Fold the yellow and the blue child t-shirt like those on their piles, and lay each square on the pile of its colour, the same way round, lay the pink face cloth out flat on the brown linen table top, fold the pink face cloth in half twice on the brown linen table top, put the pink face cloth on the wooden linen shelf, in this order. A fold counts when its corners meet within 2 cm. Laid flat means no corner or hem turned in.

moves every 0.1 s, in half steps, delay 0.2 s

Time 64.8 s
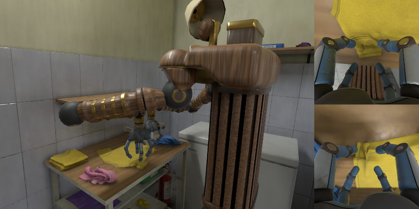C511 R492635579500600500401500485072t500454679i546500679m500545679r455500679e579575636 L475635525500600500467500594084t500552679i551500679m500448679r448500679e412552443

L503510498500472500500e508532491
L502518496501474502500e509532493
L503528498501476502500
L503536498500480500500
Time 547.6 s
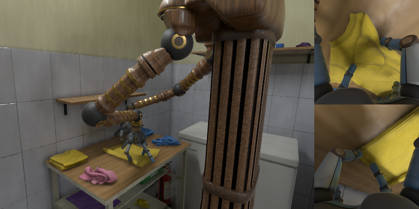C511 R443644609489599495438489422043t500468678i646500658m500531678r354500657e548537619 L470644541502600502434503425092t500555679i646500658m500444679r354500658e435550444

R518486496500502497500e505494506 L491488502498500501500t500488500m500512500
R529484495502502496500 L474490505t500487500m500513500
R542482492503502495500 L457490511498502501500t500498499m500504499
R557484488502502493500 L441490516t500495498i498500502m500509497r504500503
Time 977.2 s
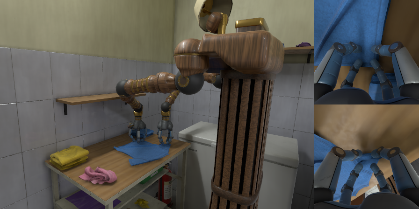C511 R520643606500600500576499435040t500470679i530500678m500529679r471500678e577506661 L464647622501600500401501484042t500531679i530500679m500469679r470500679e454530529

R502506499e507520502 L500496500
R500506497 L500494497
R499504496 L500488497
R499504496 L500482497e503490508
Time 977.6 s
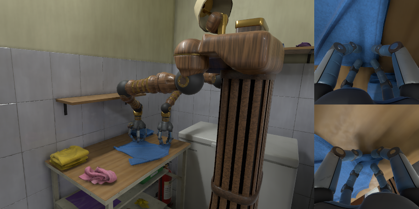C511 R520645606500600500576499434040t500470679i530500678m500529679r471500678e580510662 L463647623500600500401500484042t500531679i530500679m500469679r470500679e454530529

R500502497 L500478497
R502502499 L502478499
R502502499 L500482497
R500502497 L500484497
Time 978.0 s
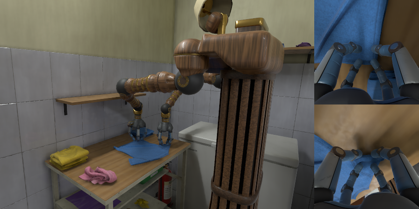C511 R520646606500600500576500435040t500470679i530500678m500529679r471500678e579511662 L463644623500600500401500484042t500531679i530500679m500469679r470500679e453527529

L500490497
hold
hold
hold
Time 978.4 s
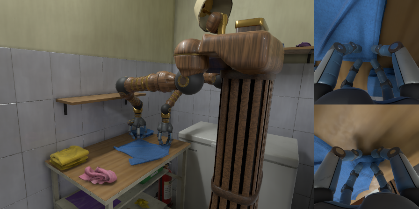C511 R520646606500600500576500435040t500470679i530500678m500529679r471500678e579511662 L463641623500600500401500484042t500531679i530500679m500469679r470500679e453526529

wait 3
R499498496
hold
R500498497
hold
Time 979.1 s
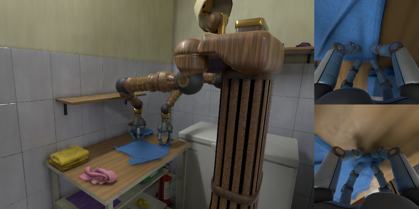C511 R520646606500600500576500435040t500470679i530500678m500529679r471500678e579511662 L463641623500600500401500484042t500531679i530500679m500469679r470500679e453526529

hold
R502498499501498502500t500506500i496500500m500495500r504500500 L498494491501500502500
L496492485504500502500
Rt500506500i496500500m500495500r504500500 L492490483505500503500
Rt500506500i496500500m500495500r504500500 L492490481505500503500
Rt500506500i496500500m500495500r504500500 L490488477507500502500
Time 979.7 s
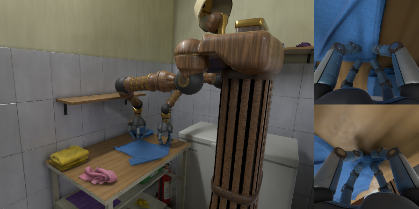C511 R520646606500600500576500435031t500475679i527500679m500526679r474500679e579511662 L463640622499600502401500484042t500531679i530500679m500469679r470500679e450524526

Rt500506500i496500500m500495500r505500500 L490488477507500502500
Rt500506500i495500500m500494500r505500500 L489486476507500502500e481482476
Rt500506500i495500500m500494500r505500500 L490486475508500504500
Rt500506500i495500500m500494500r505500500 L489486473508500504500
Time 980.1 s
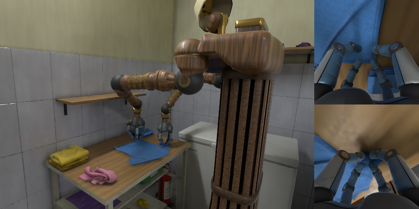C511 R520646606500600500576500435019t500482679i523500679m500521679r478500679e579511662 L460638618497600507401498484042t500531679i530500679m500469679r470500679e445519520

Rt500506499i495500500m500494499r505500500 L492486473507500502500
R500496497t500506499i495500500m500494499r506500500 L489486473508500504500
Rt500506499i495500499m500494499r506499499 L487486474508500504500
Rt500506500i494500500m500495500r507499499 L487486474508500504500
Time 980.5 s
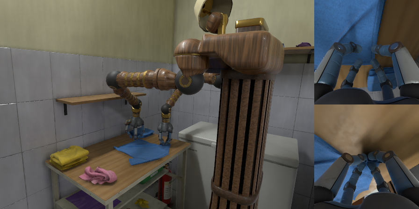C511 R520646606500600500576500435005t500489679i517500679m500514679r483501679e580511662 L458635613494599513401496483042t500531679i530500679m500469679r470500679e441515513

R500498497t500507500i494500500m500494500r508499499 L490486475508500504500e487486477
R500496497t500503498i493500499m500493500 L490488475507500502500e488486479
Rt500502497i491499498m501491500r504498497 L490488477507500502500
Rt500506497i493500497m501490498r508498496 L493490478507500502500
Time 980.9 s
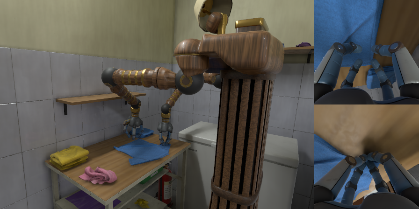C511 R520646606500600500576500435001t500491682i516501681m499512681r484502682e579511662 L455633608491598519402494483042t500531679i530500679m500469679r470500679e437510506

Rt500512496i489500494m501490493r513499494 L491490479505500503500
Rt500515494i484501490m501486489r518499491 L494490482504500502500
R500498497t500515493i482501489m501483487r520498489 L493492485504500502500
Rt500514493 L495494491
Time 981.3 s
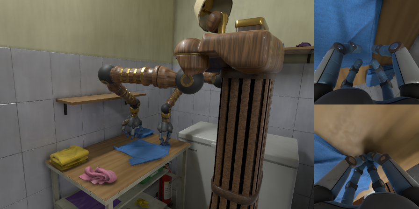C511 R520646606500600500576500435000t500492682i514499681m499511683r485503682e579511662 L453631604489597524402492483042t500531679i530500679m500469679r470500679e435508501

Ri484500491m501482489
Rr519496490
hold
hold
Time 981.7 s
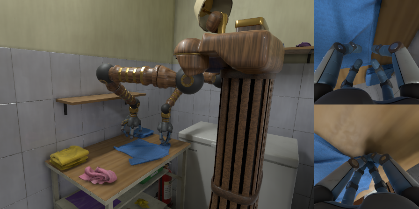C511 R520646606500600500576500435000t500494681i513501680m499512682r486505681e579511662 L452630603488596525402492483042t500531679i530500679m500469679r470500679e434508500

R500488497498504501500
R502478496497508502500
R502474496494512502500
R499472496492516503500
R497470492494518502500
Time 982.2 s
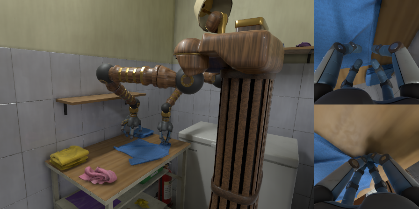C511 R520643605498600498573500432000t500494681i513501681m499512682r486504682e583509663 L452630603488596525402492483042t500531679i530500679m500469679r470500679e434508500

R495470491493518498500
R492470486493520495500
R488472484495522494500
R487476480495520494500
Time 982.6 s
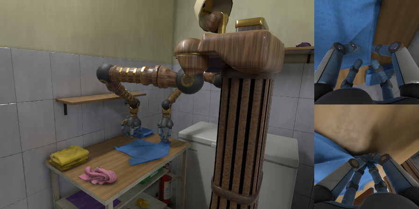C511 R519636604498600493563496423000t500494681i513501681m499512682r486504682e586507663 L452630603488596525402492483042t500531679i530500679m500469679r470500679e434508500

R484480477495518494500
R485482478495516494500
R488486482496514495500
R496492488
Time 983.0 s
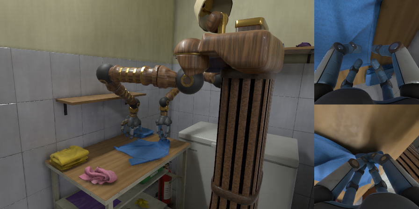C511 R516631600501599490550490414000t500494681i513501680m499512682r486504682e583506663 L452630603488596525402492483042t500531679i530500679m500469679r470500679e434508500

hold
R500498497
hold
hold
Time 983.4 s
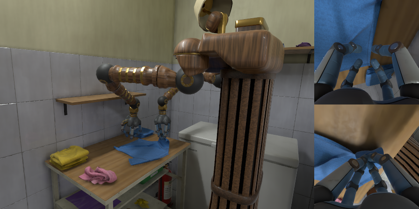C511 R515630598502599488546488412000t500494681i513501680m499512682r486504682e583507663 L452630603488596525402492483042t500531679i530500679m500469679r470500679e434508500

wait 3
R495494491502506499500
R490486485503512498500
R488482482502514496500e470490491
R487482480503514495500e467492490
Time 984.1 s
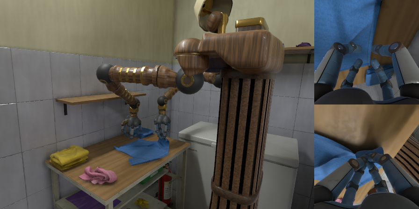C511 R514629597503599489542489410000t500494681i513501680m499512682r486504682e581506662 L452630603488596525402492483042t500531679i530500679m500469679r470500679e434508500

R485484478506516495500e464494490
R485484474505518493500
R482486474503520495500
R480490472505522493500
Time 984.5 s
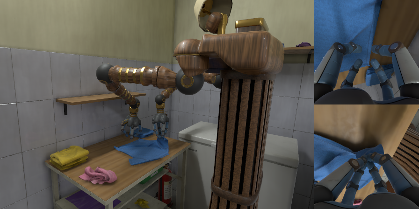C511 R511625593506599492530490405000t500494681i513501680m498512682r486504682e573504660 L452630603488596525402492483042t500531679i530500679m500469679r470500679e434508500

R482494471508524494500
R481496469509524495500
R478500466510524497500
R478504466512524496500e434506468
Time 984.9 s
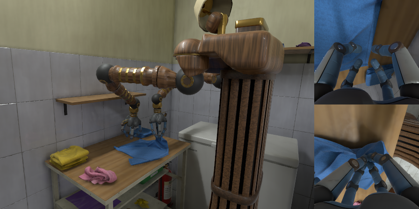C511 R506624587509600495512494401000t500494681i513501680m498512682r486504682e564505656 L452630603488596525402492483042t500531679i530500679m500469679r470500679e434508500

R478506466515526496500
R478506466515526496500
R478510466515526496500
R481512469516526498500
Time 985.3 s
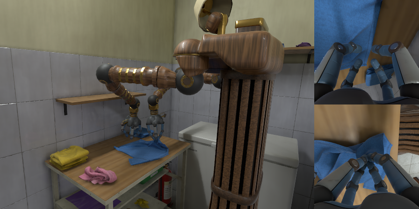C511 R501626580512599503493504400000t500494681i513501680m498512682r486504682e550506649 L452630603488596525402492483042t500531679i530500679m500469679r470500679e434508500

R482516471516524500500
R483520472517522502500e445516459
R485522474517520502500e448514460
R486522476515518503500e453520460
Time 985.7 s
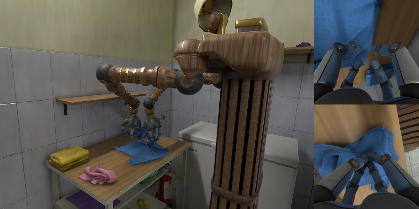C511 R497629574514598513474516405000t500494681i513501680m498512682r486504682e537510641 L452630603488596525402492483042t500531679i530500679m500469679r470500679e434508500

R488524479514516502500e460522465 Le501500502
R490524485511516501500
R493522488510514500500
R496520488507510499500
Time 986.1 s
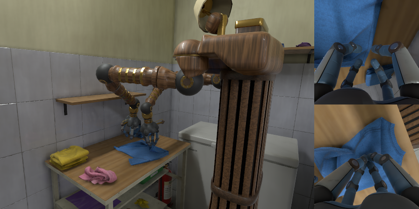C511 R494635570515597521461525411000t500494681i513501680m498512682r486504682e528514633 L452630602488596525402492483042t500531679i530500679m500469679r470500679e434507500

R497520490506508501500
R498518494506508501500
R499508496
hold
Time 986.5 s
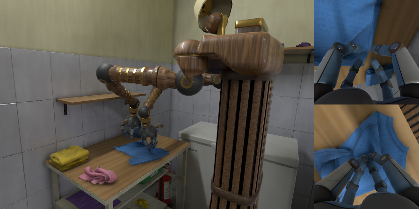C511 R493640568518595525455530416000t500494681i513501680m498512682r486504682e524518628 L452630603488596525402492483042t500531679i530500679m500469679r470500679e434507500

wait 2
R502500499
hold
R503500500
R503500500
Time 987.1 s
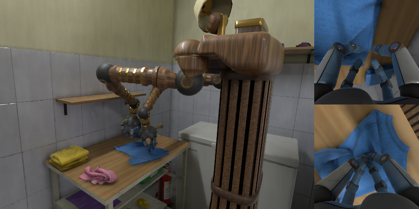C511 R493640568518595525455530416000t500494681i513501680m498512682r486504682e524518628 L452630603488596525402492483042t500531679i530500679m500469679r470500679e434507500

hold
hold
hold
R502502499 L498498488
R502506499498500501500 L495496478500498497500
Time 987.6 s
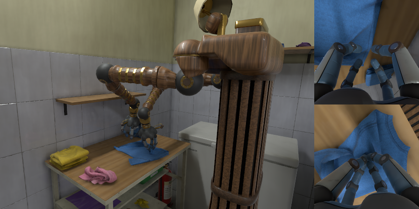C511 R493640568518595525455530416000t500494681i513501680m498512682r486504682e524519628 L452630603488596525402492483042t500531679i530500679m500469679r470500679e434507500

R503508500 L492494473499496496500
R504508499498500501500 L490494472499496496500
R503508498497500502500e504506502 L493496472499498496500
R503508500e501500502 L493498475
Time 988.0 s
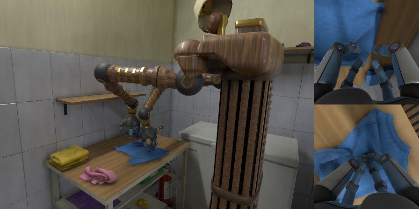C511 R493642568517596524455529416000t500494681i513501680m498512682r486504682e525520629 L450629597490596524402495481042t500531679i530500679m500469679r470500679e432507495

Re501502502 L497498487499500498500
hold
hold
hold
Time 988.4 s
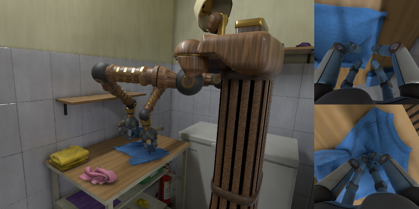C511 R493643568516596523454528415000t500494681i513501680m498512682r486504682e525520629 L449629594491597524402496480042t500531679i530500679m500469679r470500679e431506492

hold
hold
R502498499
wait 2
R500498497t500510495i487499492m502485491r516496491 L498496494500498500500t500506500i506500500m500494500r494500500
R499498496t500497498i499499496m502498495r503496495 L493496485499498498500t500509500i509500500m500491500r491500500
R498498491t500482498i515499499m501514497r488496497 L489496480498498497500
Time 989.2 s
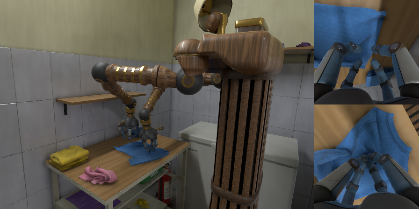C511 R493643568516596523454528415000t500494681i513501680m498512682r486504682e525520629 L449629594491597524402496480042t500531679i531500679m500469679r470500679e431506492

R498498491t500477498i519500500m501521500r480496500 L490496477498498497500e495500484
R497500492t500477500i517500500m501521500r482497499 L487494474498498497500e494496479
R497500492t500488499i509500500m500511500r490499500 L486494470498496497500i501500500r499500500e493496475
R495500491t500497499i502500499r498500499 L487496467499496496500e493500475
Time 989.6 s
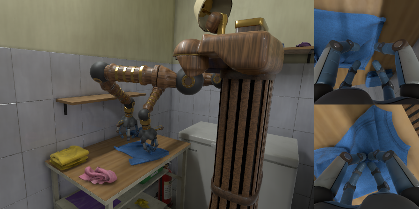C511 R492643567516596523454528415030t500476679i526500679m500525679r474500679e524520628 L446628590493597522402498479059t500540679i539500679m500461679r461500679e430504487

R495498491 L484498464498498497500e492502471
R494498489498500501500 L483498460496498495500e492498468
R496500488r501500500 L484498457496496495500
R494498487495500504500 L481496454496494495500
